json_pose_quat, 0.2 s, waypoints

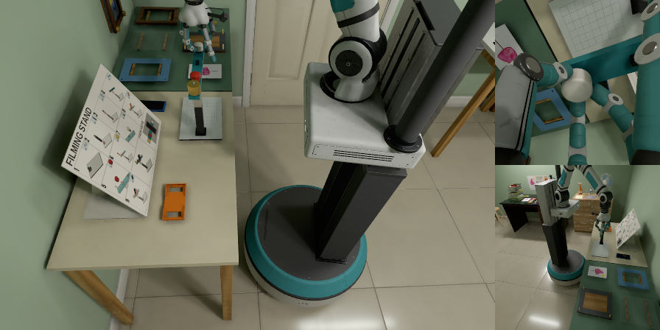R 531 -234 1034, 0 0 -100, 92 40 0, 25, tips 0 -21 146, 95 -31 143, 12 16 146, -12 16 146, -89 -29 145. Base. Camera 281 753 1647, 3 -62 -78, -99 -11 5
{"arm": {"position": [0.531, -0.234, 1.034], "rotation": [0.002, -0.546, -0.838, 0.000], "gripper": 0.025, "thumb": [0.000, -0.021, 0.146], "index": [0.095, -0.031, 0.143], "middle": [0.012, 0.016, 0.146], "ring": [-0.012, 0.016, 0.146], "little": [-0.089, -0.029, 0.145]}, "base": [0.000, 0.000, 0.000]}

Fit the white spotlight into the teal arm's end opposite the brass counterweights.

{"arm": {"position": [0.531, -0.234, 1.030], "gripper": 0.010, "thumb": [0.000, -0.002, 0.135], "index": [0.100, -0.033, 0.139], "middle": [0.002, 0.003, 0.137], "ring": [-0.002, 0.002, 0.136]}}
